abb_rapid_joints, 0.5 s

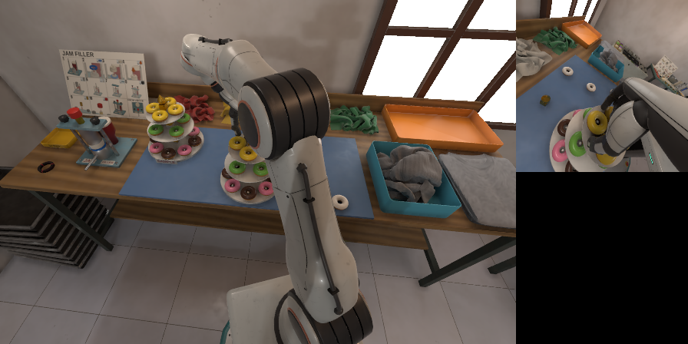R joints -14 28 78 -70 120 87, 619 15 208, -1 1 -100, -37 -93 0, 50, tips 21 17 177, 21 115 178, 9 62 105, -14 57 94, -30 55 85. Torso joints 463. Base. Camera 17 139 725, 63 -15 -76, -23 -97 0
MoveAbsJ [-13.7,28.3,77.7,-69.9,119.7,86.8], vmax, fine, tool0;
g_MoveTo 49.7;
Set_thumb [21.3,17.4,176.5];
Set_index [21.4,114.9,178.4];
Set_middle [8.8,61.8,105.2];
Set_ring [-13.9,57.5,93.9];
Set_little [-30.2,55.2,84.8];
Set_torso [463.0];
Set_base [0.0,0.0,0.0];

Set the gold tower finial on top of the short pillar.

MoveAbsJ [-11.0,32.1,70.0,-72.7,120.8,79.6], vmax, fine, tool0;
g_MoveTo 50.0;
Set_thumb [21.4,17.1,176.5];
Set_index [21.4,115.2,178.4];
Set_middle [9.2,61.8,105.4];
Set_ring [-13.9,57.6,93.3];
Set_little [-29.8,55.0,84.8];
Set_base [0.0,0.2,0.0];
